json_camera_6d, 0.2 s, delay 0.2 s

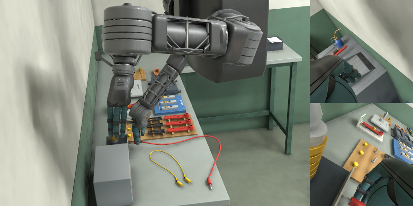R -83 177 2001, 1 91 42, -6 -42 90, 9, tips 14 34 124, 23 57 125, 6 58 125, -10 35 64. L -113 55 1244, -3 85 53, 7 -52 85, 96, tips 15 12 123, 21 -106 124, 4 -106 125, -13 -107 122. Base. Camera 1050, -7 -90 -42
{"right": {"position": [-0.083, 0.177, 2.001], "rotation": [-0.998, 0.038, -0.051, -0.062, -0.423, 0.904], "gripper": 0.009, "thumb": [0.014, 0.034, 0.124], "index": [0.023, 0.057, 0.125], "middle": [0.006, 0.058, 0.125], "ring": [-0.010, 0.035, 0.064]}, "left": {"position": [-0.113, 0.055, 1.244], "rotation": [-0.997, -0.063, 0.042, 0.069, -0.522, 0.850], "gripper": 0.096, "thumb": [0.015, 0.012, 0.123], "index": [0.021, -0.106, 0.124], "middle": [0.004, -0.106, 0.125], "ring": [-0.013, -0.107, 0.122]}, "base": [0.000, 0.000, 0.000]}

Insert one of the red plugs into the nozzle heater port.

{"right": {"position": [-0.091, 0.176, 1.999], "rotation": [-0.998, 0.038, -0.054, -0.066, -0.470, 0.880], "gripper": 0.000, "thumb": [0.018, 0.059, 0.114], "index": [0.021, 0.044, 0.120], "middle": [0.005, 0.047, 0.120], "ring": [-0.010, 0.035, 0.064]}, "left": {"position": [-0.113, 0.055, 1.244], "rotation": [-0.997, -0.063, 0.042, 0.069, -0.522, 0.850], "gripper": 0.096, "thumb": [0.015, 0.012, 0.123], "index": [0.021, -0.106, 0.124], "middle": [0.004, -0.106, 0.125], "ring": [-0.013, -0.107, 0.122]}, "base": [0.000, 0.000, 0.000]}
